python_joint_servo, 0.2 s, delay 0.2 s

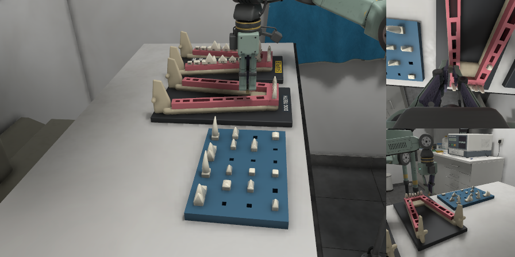R joints 59 97 -75 122 -76 98 -117, 620 22 109, 0 1 -100, 5 -100 -1, 11. Torso joints 618. Camera 599 960 538, 16 -84 -52, -99 -15 -7
arm.servo_j([1.026, 1.701, -1.307, 2.128, -1.318, 1.714, -2.050])
arm.gripper.move(0.011)
torso.move(0.618)

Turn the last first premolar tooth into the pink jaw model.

arm.servo_j([1.053, 1.685, -1.316, 2.136, -1.334, 1.721, -2.126])
arm.gripper.move(0.008)
